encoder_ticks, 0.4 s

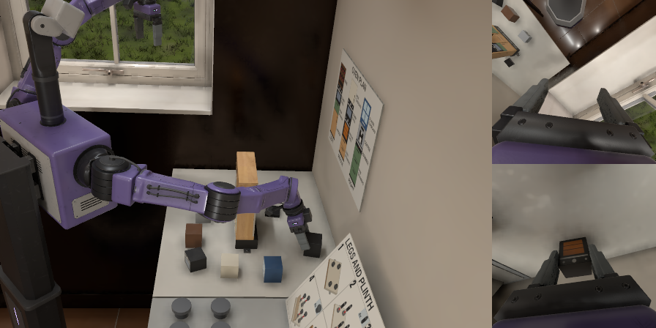R joints 82 59 77 69 -90 -73 95, 603 -521 46, 22 -32 -92, 82 58 0, 56. L joints 153 3 18 44 44 -143 67, 526 201 565, 0 0 -100, 0 100 0, 94. Torso joints 830. Base. Camera -461 -1190 1069, 64 57 -51, 69 -72 5
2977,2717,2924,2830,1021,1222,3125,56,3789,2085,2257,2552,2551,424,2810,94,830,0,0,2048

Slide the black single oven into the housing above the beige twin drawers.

3070,2763,2958,2906,1082,1071,3157,46,3788,2086,2257,2550,2553,421,2812,94,829,0,0,2048
